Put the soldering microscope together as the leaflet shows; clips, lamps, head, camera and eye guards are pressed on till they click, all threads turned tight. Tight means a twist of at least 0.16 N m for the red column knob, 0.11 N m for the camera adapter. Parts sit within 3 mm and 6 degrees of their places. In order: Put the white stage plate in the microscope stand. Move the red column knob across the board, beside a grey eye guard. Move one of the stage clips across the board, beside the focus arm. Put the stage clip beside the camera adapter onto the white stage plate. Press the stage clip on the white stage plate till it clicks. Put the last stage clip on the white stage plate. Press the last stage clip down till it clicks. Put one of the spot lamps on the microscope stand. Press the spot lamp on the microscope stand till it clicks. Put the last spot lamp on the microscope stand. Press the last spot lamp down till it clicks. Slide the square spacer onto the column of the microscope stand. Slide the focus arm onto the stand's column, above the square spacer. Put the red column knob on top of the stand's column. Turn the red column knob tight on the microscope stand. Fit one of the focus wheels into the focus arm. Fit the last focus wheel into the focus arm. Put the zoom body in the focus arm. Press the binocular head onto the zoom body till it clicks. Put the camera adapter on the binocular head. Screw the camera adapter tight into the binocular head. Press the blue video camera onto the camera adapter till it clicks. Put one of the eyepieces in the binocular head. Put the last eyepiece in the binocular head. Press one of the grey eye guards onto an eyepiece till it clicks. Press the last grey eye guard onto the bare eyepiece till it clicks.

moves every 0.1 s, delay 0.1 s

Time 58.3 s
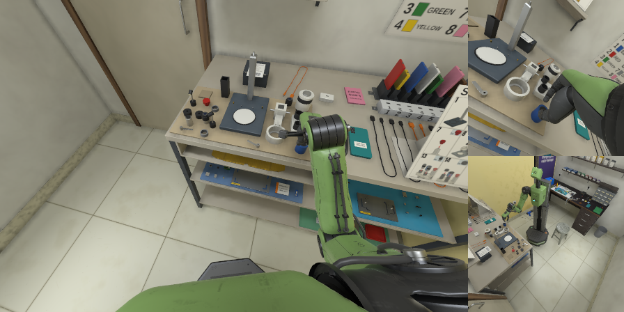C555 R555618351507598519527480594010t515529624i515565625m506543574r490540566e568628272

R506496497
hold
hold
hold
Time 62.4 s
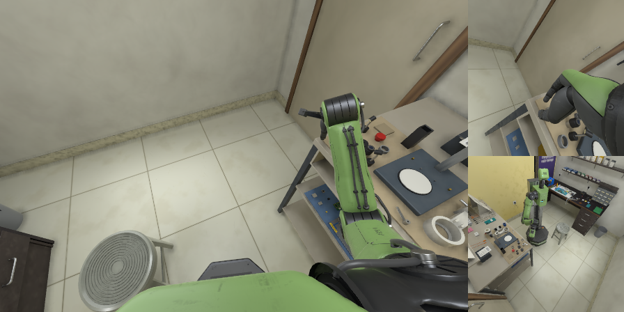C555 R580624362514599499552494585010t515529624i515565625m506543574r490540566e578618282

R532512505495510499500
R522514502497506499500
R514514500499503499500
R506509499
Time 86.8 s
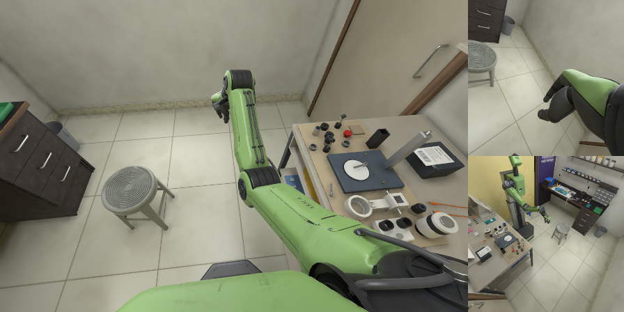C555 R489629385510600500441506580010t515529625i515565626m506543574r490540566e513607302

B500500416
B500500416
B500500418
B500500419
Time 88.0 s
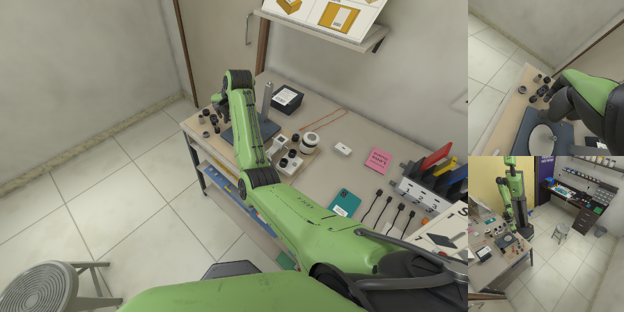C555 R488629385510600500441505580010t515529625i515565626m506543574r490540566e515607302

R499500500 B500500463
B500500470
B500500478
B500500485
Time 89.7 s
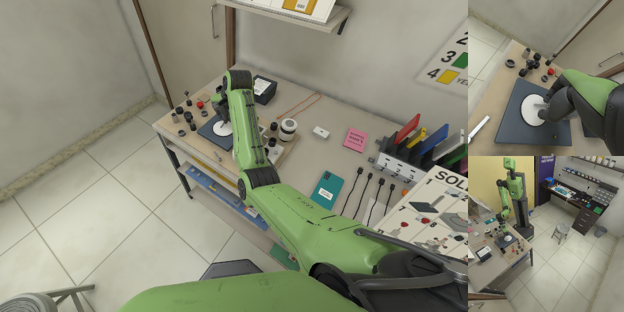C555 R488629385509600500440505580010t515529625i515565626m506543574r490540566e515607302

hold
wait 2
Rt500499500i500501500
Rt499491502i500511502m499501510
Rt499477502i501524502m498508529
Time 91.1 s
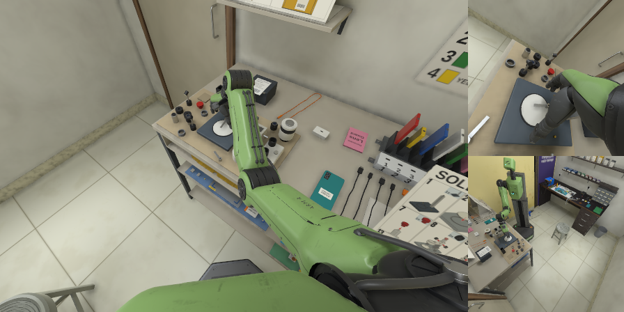C555 R488629385509600500440505580096t515488623i523606624m506606625r490540566e515607302

hold
R500501506502500500500t500505501i500497501m500498500
R501502512503501500500t500515501i500486501m500490500
R503504518505502500500t500516501i500485501m500488500
R504505522506502500500t500513500i500488500m500488500
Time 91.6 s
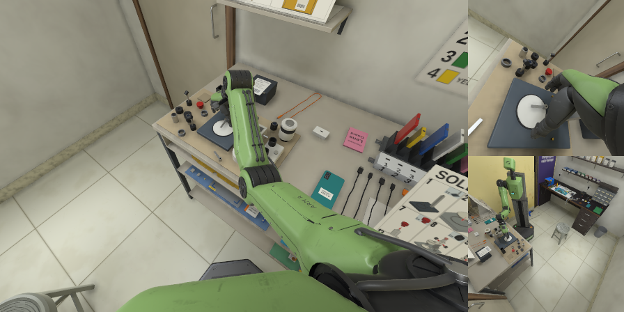C555 R489630390509599504442502581081t515500624i523593626m507598625r490540566e516606303

R504509521506502500500t500513500i500490500m500488500
R503512519506501500500t499514500i500489500m500488500
R502513513505501500500t500515500i500489500m500488500
R502510508t500512500i500489500m500488500
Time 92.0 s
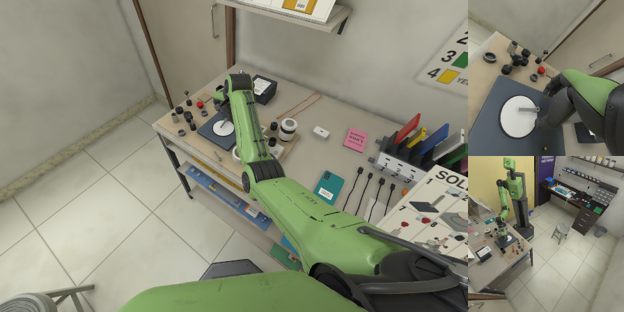C555 R490634397510599511443496582055t515514624i523582626m506586625r490540566e518604305

R501507503t500509500i500488500m500488500
Rt500508500i500488500m500488500
Rt500507500i500494500m500488500
Rt500502500i500495500m500495500
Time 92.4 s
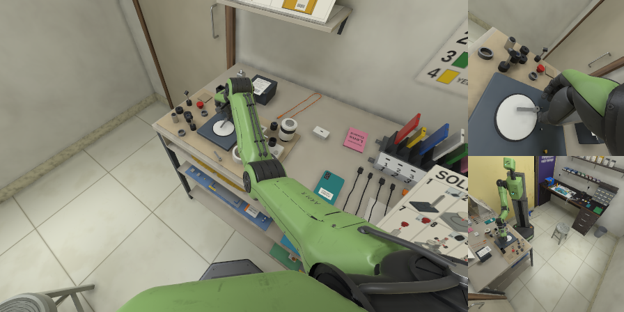C555 R490636399510599513444495583027t515526624i523567626m506569625r490540566e518604305

Rt500503500m500495500
Rt500503499i500496499m500499499
Rt500502500i500499500m500498500
Rt500503499i500498499m500498499
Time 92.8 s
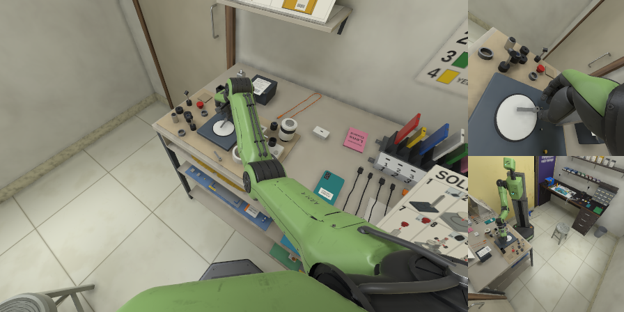C555 R490636399510599513444495583020t515529624i523564625m506565625r490540566e518604305

Rt500498500i500501500m500501500
Rt500499500m500500501
Rm500500501
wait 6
R500506501501500500500
R500513501
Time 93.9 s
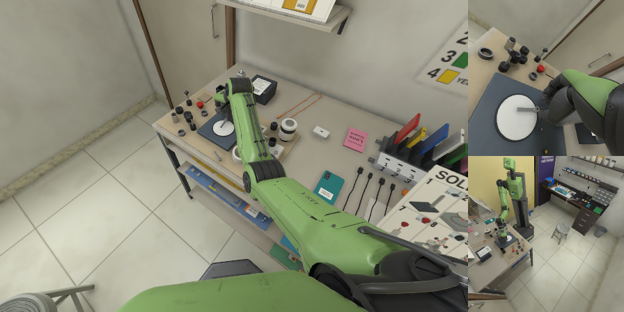C555 R490636399510599513444495583021t515529624i523565625m506564626r490540566e518605305

R500515500
R500512500
R500509499
R500506500
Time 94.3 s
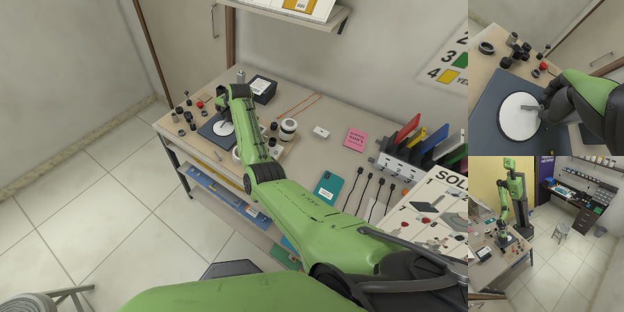C555 R490642399510599514444494583021t515529624i523565625m506564626r490540566e519606304

hold
R500501500
hold
hold
Rt500504500i500496500m500494499
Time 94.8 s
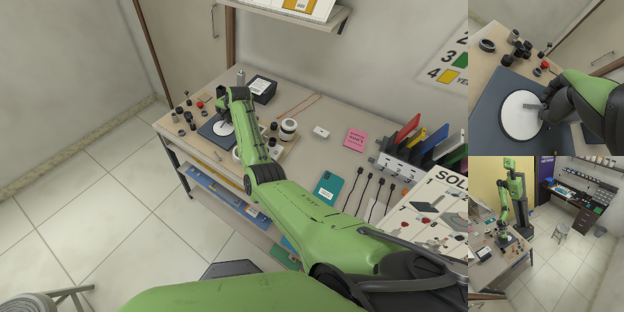C555 R490643399510599514444494583021t515529624i523565625m506564626r490540566e519606304

hold
Rt500504500i500496500m500495500
Rt500503500i500496500m500496500
Rt500503500i500496500
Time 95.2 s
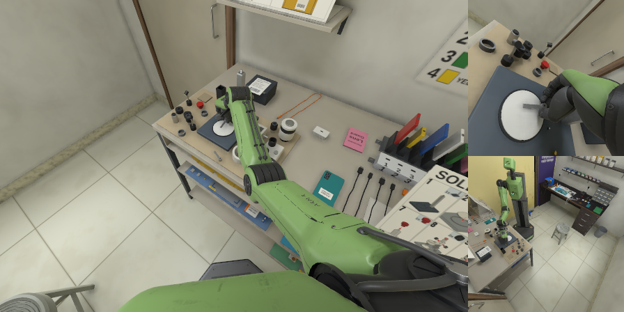C555 R490643399510599514444494583011t515533624i523560625m506558625r490540566e519606304

Rt500503500i500496500m500498500
Rt500504500
Rt500503499i500499499m500498499
Rt501507498i499498499m500496498r500500498
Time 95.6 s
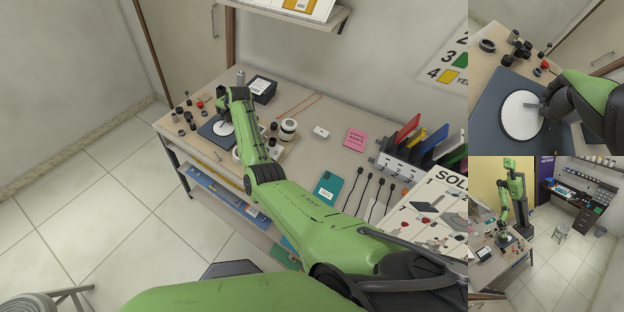C555 R490643399510599514444494583007t515535624i524557625m506557625r490540566e519606304

Rt501509496i499496498m499494497r500500497
Rm499495498
Rt500509497i499494498m499495498r500500497
Rt500508498r500500497
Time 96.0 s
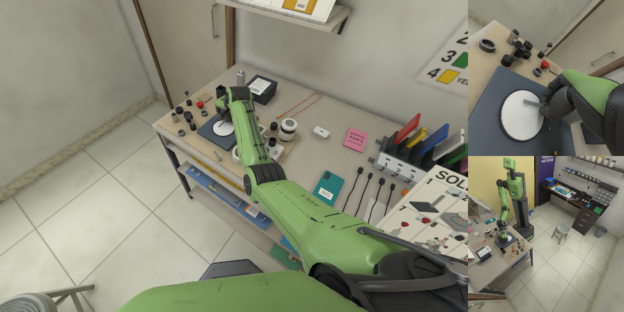C555 R490643399510599514444494583004t516537623i523557625m506555624r490541563e519606304

Ri499495499
Rr500500497
R500497500
R499492499499500501500
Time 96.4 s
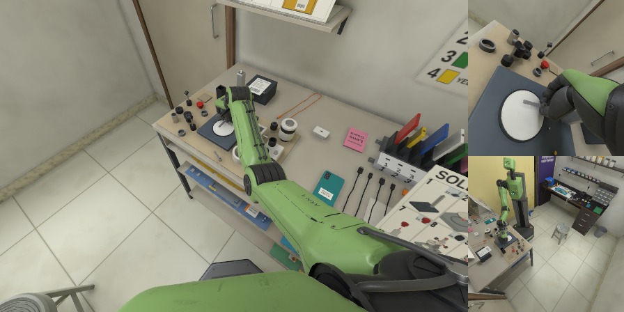C555 R490643399510599514444494583004t516537624i523556625m506555624r490541559e519606304

R497485498t500509497r500501498
R495478496498500501500
R493471493496500501500
R491466489494500502500t499509497r500501498
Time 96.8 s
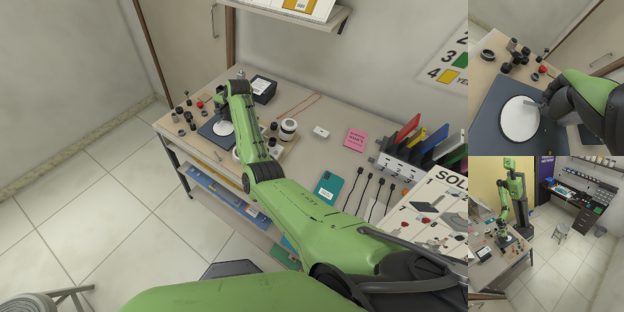C555 R488634397508599510444496583004t516537624i523556625m506555624r490542557e517604305

R489464485493500502500
R489466483493499502500
R490470484494499501500
R493477487495500501500
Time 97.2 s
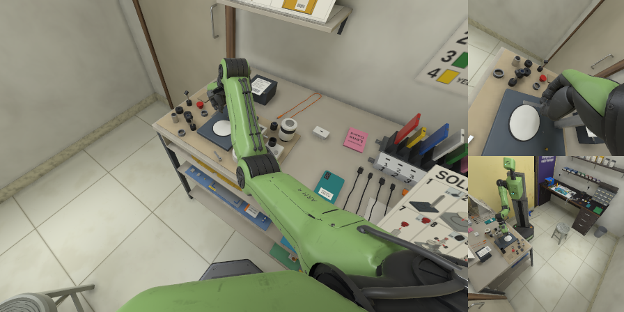C555 R484621391506600502444502583004t515537624i523556625m506555625r490542556e514601307

R495485491496500501500
R498493496
hold
R500500500
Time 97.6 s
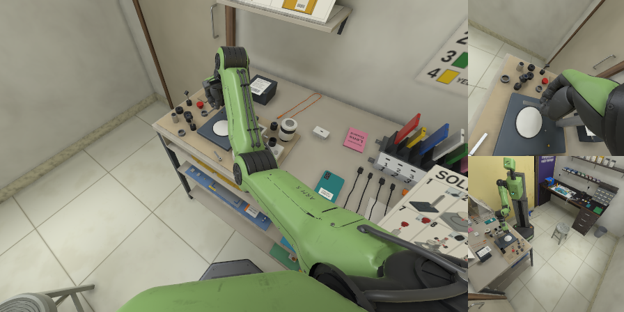C555 R482615387505600498444505582004t515537624i523556625m506555625r490542556e512598308

hold
R499500500 B500500494
B500500481
R501500500 B500500466
B500500460
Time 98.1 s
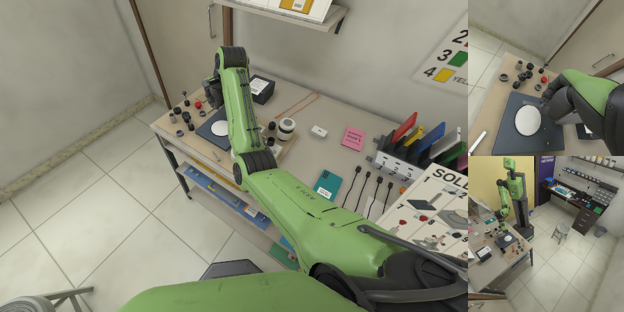C555 R482615387505600497443505582004t515537624i523556625m506555625r490542556e514598307

B500500468
hold
R497500500
hold
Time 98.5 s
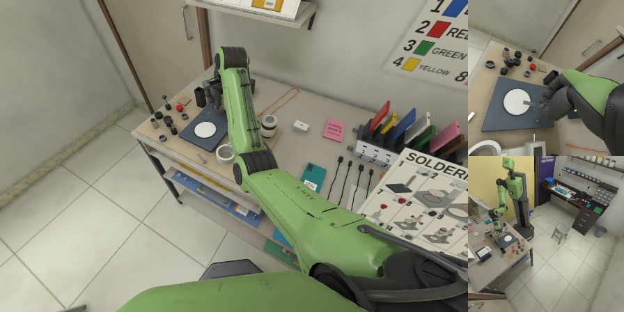C555 R482615387505600498443505582004t515537624i523556625m506555625r490542556e512598308

hold
hold
hold
hold
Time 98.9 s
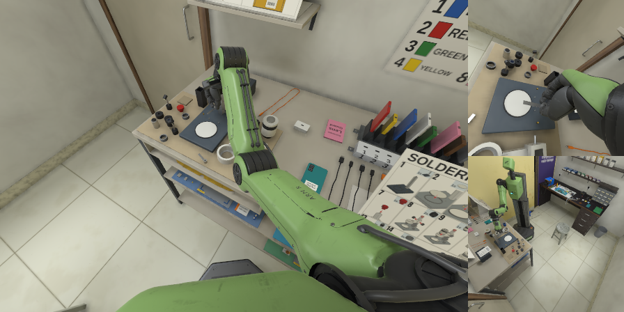C555 R482615387505600497443505582004t515537624i523556625m506555625r490542556e512598308

hold
R500502500
R500508500e500509500
R500517500e500517500
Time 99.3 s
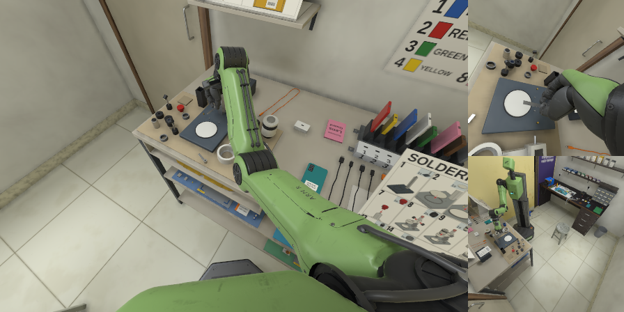C555 R482616387505600498443505582004t515537624i523556625m506555625r490542556e512598307

R500523500i499494498r500501500e500522499
R500525500e500523499
R500526500e500523499
R500522500e500521500
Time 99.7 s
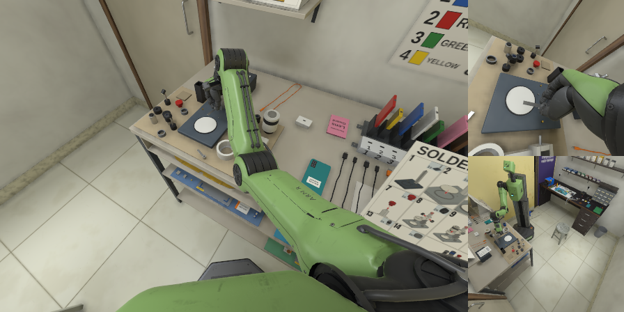C555 R482617387505600497443505582004t515537624i523556625m506555625r490543556e512600307

R500519500e500520500
R500519500e500520500
R500519500e500520500
R500514500e500518502
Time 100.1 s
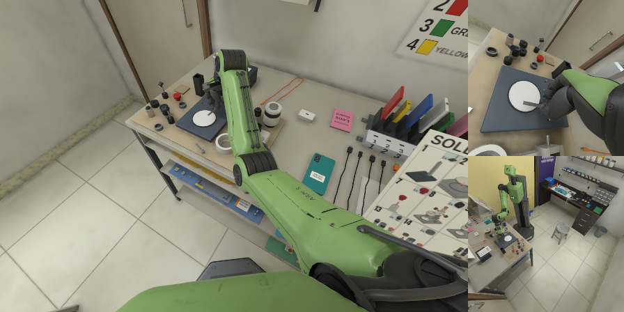C555 R482617387505600498443505582004t515537624i523556625m506555625r490543556e512600307

R500506500
hold
hold
R500501499
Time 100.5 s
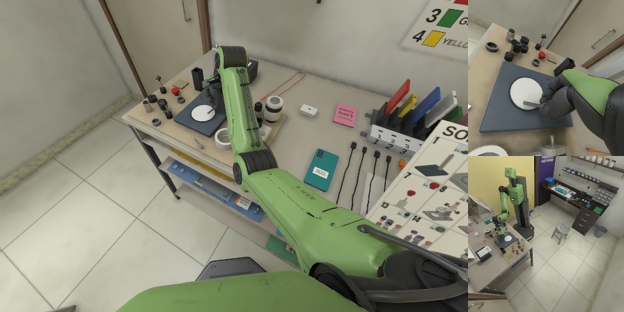C555 R482615387505600498444505582004t515537624i523556625m506555625r490543556e512598308

hold
R499501501
R496499506501500500500
R492498513503499500500
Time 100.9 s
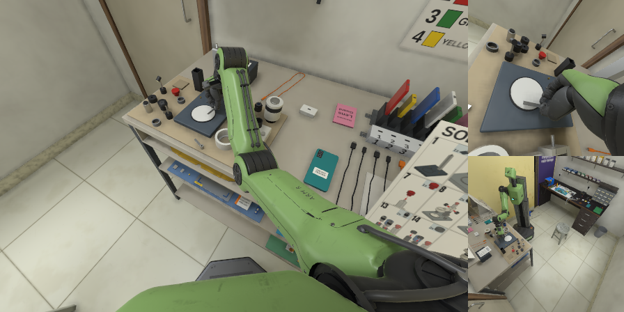C555 R482616388505600498443505582004t515537624i523556625m506555625r490543556e512597308

R487498521505499500500
R483499525506499500500
R483502524506499500500
R486506520506499500500
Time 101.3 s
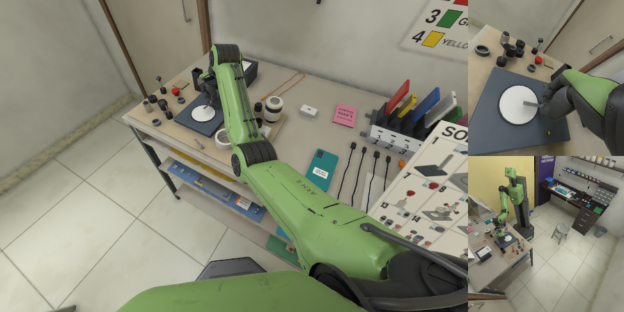C555 R476615397505600504442499581004t515537624i523556625m506555625r490543556e511589312

R490509513504499500500
R494510508503499500500
R497507503
hold
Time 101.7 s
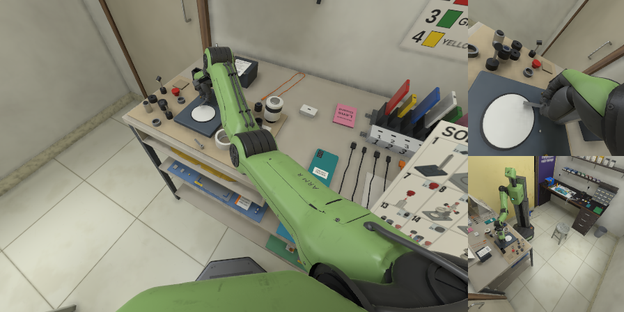C555 R472619403505599509441495580004t515537624i523556625m506555625r490543556e510587313

R500500500
hold
hold
R500501500500501501500
R499501500
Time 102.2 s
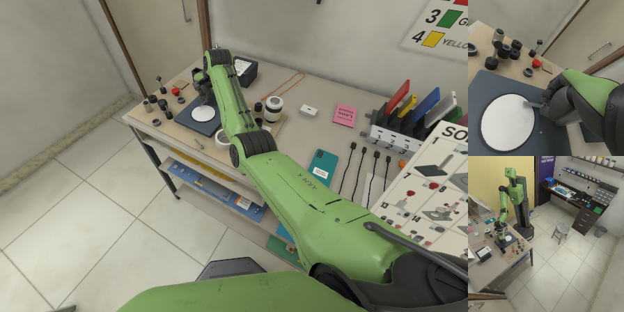C555 R472619403505599510441495580004t515537624i523556625m506555625r490543556e510587313

R499501500
R499501500
R499503500
R500504500
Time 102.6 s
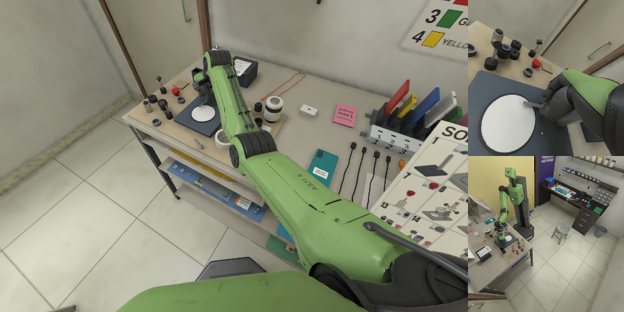C555 R472620403504599510441494581004t515537624i523556625m506555625r490543556e510587313

R500504500
R500503500
R500502500
hold
